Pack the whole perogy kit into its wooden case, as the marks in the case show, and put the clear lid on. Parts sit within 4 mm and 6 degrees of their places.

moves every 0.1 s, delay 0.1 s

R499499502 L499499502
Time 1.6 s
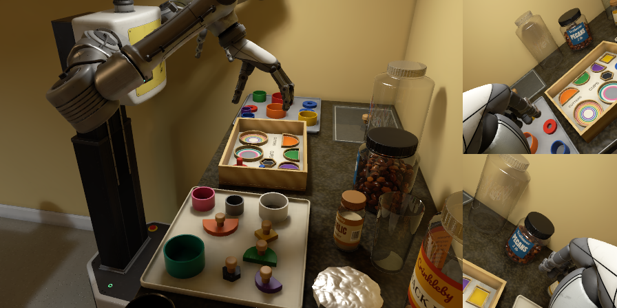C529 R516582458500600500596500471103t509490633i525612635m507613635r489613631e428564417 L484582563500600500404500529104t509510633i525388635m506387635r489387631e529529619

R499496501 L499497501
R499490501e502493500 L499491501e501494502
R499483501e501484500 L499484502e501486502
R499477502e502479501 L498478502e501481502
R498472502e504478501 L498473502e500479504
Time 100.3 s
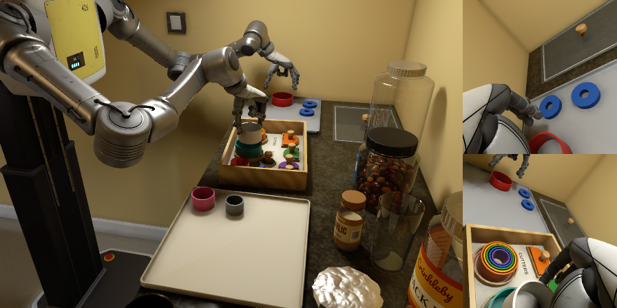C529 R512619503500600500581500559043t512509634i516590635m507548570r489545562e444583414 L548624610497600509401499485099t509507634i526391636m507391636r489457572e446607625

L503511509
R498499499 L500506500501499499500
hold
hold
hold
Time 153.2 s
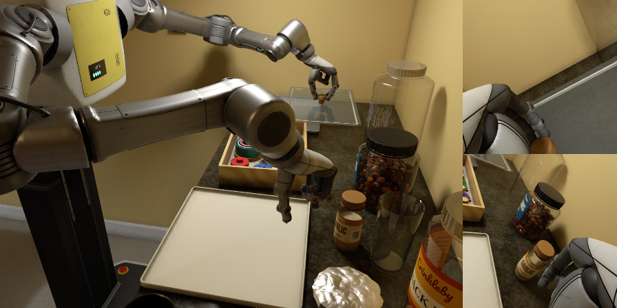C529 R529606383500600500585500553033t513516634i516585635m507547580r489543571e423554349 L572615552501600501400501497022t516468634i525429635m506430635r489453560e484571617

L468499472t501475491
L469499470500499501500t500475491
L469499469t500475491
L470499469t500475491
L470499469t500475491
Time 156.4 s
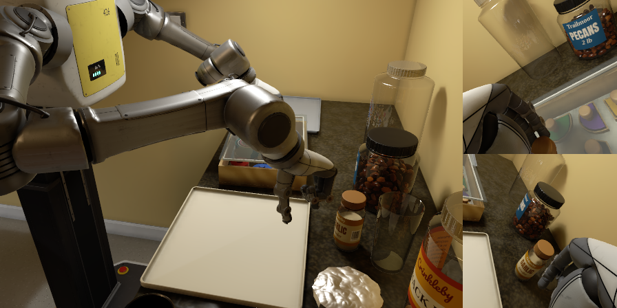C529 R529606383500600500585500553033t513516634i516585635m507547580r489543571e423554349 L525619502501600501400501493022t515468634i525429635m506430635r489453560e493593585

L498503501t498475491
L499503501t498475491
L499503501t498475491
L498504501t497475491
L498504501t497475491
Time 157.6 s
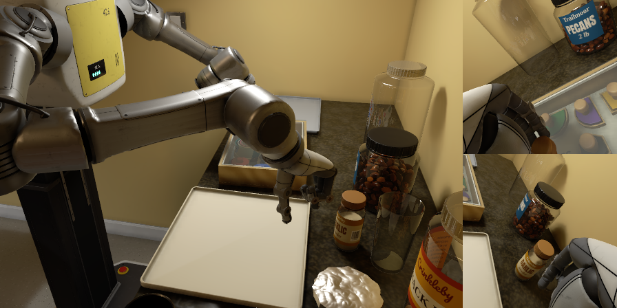C529 R529606383500600500585500553033t513516634i516585635m507547580r489543571e423554349 L525623502501600501400501493024t515469634i526429635m506429635r489453560e491595586

Lt500501500i499500500m500499500
Li499499500
hold
Lt500501500i500499500m500499500
Lt500502500i500498500m500498500
Lt499506500i500493500m500493500r500501502
Lt498509500i500490500m500490500r500503506
Lt499509500r500503507
Lt499505500i500497500m501496500r500502507
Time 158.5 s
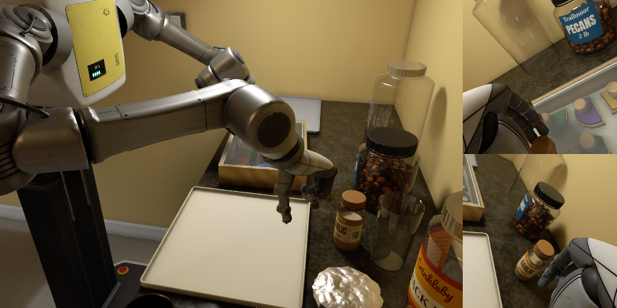C529 R529606383500600500585500553033t513516634i516585635m507547580r489543571e423554349 L525624502501600501400501493038t514476634i525421635m506422635r489454563e491595586

Lr500501505
hold
L500493502r500500502
L500485502
L499476501e510487496
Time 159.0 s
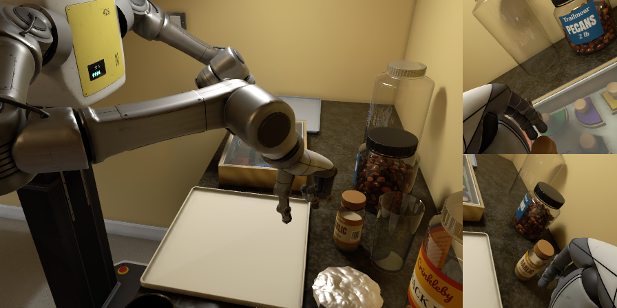C529 R529606383500600500585500553033t513517634i516585635m507547580r489543571e423554349 L525623502501600501400501493047t513481634i525418635m507418635r489457571e491595586

L498469500e515479496
L499467501e518471498
L499470501e518468500
L499477501e514473501
L499485501e509481500
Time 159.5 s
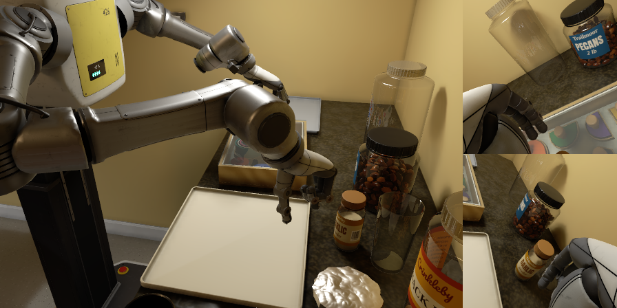C529 R529606383500600500585500553033t513516634i516585635m507547580r489543571e423554349 L525608502501600501400501493047t513481634i525418635m507418635r489457571e499583585

L499492502e504490500
Le501497500
hold
hold
hold
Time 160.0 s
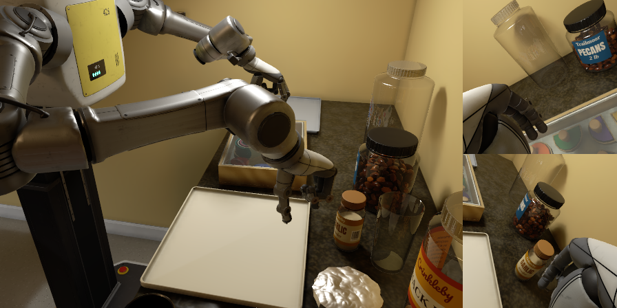C529 R529606383500600500585500553033t513517634i516585635m507547580r489543571e423554349 L525604502501600501400501493047t513481634i525418635m507418635r489457571e501578586

hold
hold
hold
hold
hold
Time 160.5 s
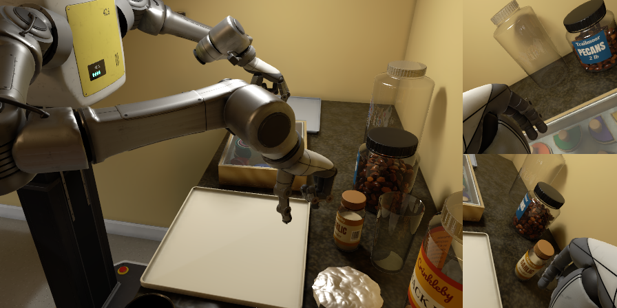C529 R529606383500600500585500553033t513517634i516585635m507547580r489543571e423554349 L525604502501600501400501493047t513481634i525418635m507418635r489457571e501578586

done
